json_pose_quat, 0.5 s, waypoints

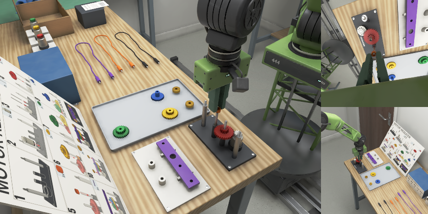R 728 101 97, 0 0 -100, 99 -15 0, 12. Camera 1102 401 514, -44 -62 -66, -80 60 -4
{"arm": {"position": [0.728, 0.101, 0.097], "rotation": [0.000, 0.758, 0.653, 0.001], "gripper": 0.012}}

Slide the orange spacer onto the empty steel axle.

{"arm": {"position": [0.728, 0.101, 0.088], "gripper": 0.000}}
